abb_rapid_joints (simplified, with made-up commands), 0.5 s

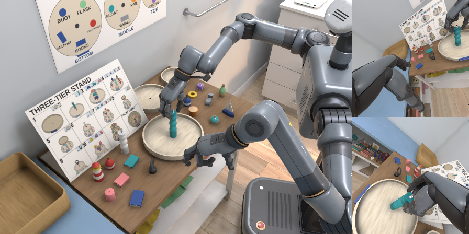R joints 91 36 -75 92 81 -55 26, 598 121 149, 0 -1 -100, 59 81 -1, 32, tips 17 22 123, 26 71 124, 6 71 124, -13 40 66. L joints -8 73 47 129 82 -98 24, 422 435 265, 0 0 -100, -100 0 0, 96, tips 17 13 122, 29 -106 123, 6 -107 125, -13 -40 67. Torso joints 542. Base. Camera 393 1018 970, 16 -72 -68, -98 -21 0
T_ROB_R: MoveAbsJ [90.7,35.9,-75.3,92.4,81.0,-54.7,25.6], v10, fine, tool0;
T_ROB_R: g_MoveTo 32.4;
T_ROB_R: Set_thumb [17.3,22.1,123.4];
T_ROB_R: Set_index [25.7,70.7,124.3];
T_ROB_R: Set_middle [5.6,71.3,124.5];
T_ROB_R: Set_ring [-13.1,40.0,65.9];
T_ROB_L: MoveAbsJ [-8.3,72.6,47.1,128.8,82.5,-97.6,23.9], v10, fine, tool0;
T_ROB_L: g_MoveTo 96.0;
T_ROB_L: Set_thumb [16.8,13.0,121.8];
T_ROB_L: Set_index [29.1,-106.0,123.5];
T_ROB_L: Set_middle [5.6,-107.0,124.6];
T_ROB_L: Set_ring [-13.1,-40.0,66.9];
Set_torso [542.0];
Set_base [0.0,0.0,0.0];

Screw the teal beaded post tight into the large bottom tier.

T_ROB_R: MoveAbsJ [86.1,27.3,-61.7,73.6,104.3,-67.4,-29.6], v200, fine, tool0;
T_ROB_R: g_MoveTo 22.9;
T_ROB_R: Set_thumb [16.8,30.1,123.0];
T_ROB_R: Set_index [25.5,68.6,124.5];
T_ROB_R: Set_middle [5.6,66.4,124.6];
T_ROB_R: Set_ring [-13.2,40.1,65.9];
T_ROB_L: MoveAbsJ [-8.4,72.5,47.2,128.9,82.4,-97.6,24.0], v10, fine, tool0;
T_ROB_L: Set_thumb [16.9,12.7,121.9];
T_ROB_L: Set_ring [-13.0,-40.0,66.7];
